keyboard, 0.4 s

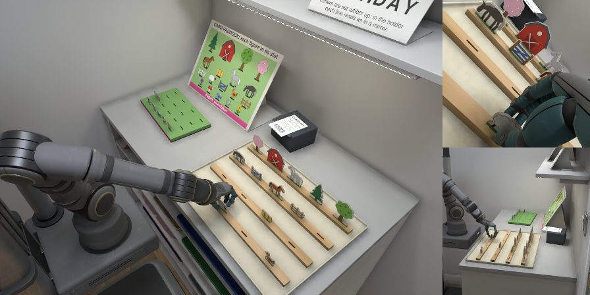R -6 729 547, 7 100 5, 81 -9 58, 16, tips 13 25 105, 18 53 106, 3 53 105. Base. Camera 769, -1 68 73, 100 1 0

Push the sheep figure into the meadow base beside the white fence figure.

> x16 thumb -1 10 0 index 0 -11 0 middle 0 -8 0
